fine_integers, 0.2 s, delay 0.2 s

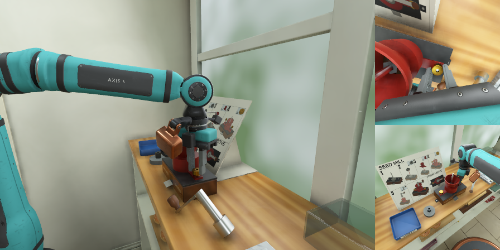R 547 -132 85, 0 0 -100, 49 -87 0, 27. Camera 328 -615 334, 36 91 -22, 93 -38 -3
54695,-13240,8536,-30368,-8026,-43,2696

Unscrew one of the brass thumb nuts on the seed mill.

54694,-13190,8625,-22452,-21932,-27,1447
